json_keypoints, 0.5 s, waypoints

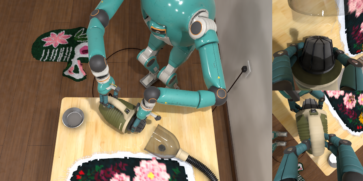R 608 173 178, 9 37 -92, 97 18 17, 16, tips 0 -17 144, 12 18 146, -12 16 145. L 571 305 73, 34 -1 -94, 92 24 32, 74, tips 0 47 146, 12 -42 147, -12 -45 147. Camera 878 610 1354, -30 -31 -90, -72 70 0
{"right": {"points": [597.4, 128.4, 289.2, 590.7, 169.8, 175.3, 625.7, 176.2, 181.3], "thumb": [0.0, -16.5, 144.0], "index": [11.5, 17.6, 145.9], "middle": [-11.5, 15.8, 145.4]}, "left": {"points": [530.7, 306.1, 186.0, 614.0, 315.7, 88.2, 528.2, 293.4, 57.8], "thumb": [0.0, 47.4, 145.7], "index": [11.5, -42.0, 146.6], "middle": [-11.5, -44.9, 146.6]}}

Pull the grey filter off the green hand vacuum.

{"right": {"points": [597.3, 127.9, 293.1, 597.5, 170.2, 180.3, 617.9, 174.1, 183.8], "thumb": [0.0, 7.5, 132.7], "index": [11.5, -3.7, 137.1], "middle": [-11.5, -2.4, 137.6]}, "left": {"points": [530.4, 306.6, 186.6, 603.0, 312.4, 85.1, 539.0, 296.7, 62.3], "thumb": [0.0, 11.8, 137.3], "index": [11.5, -13.4, 140.7], "middle": [-11.5, -18.9, 142.6]}}
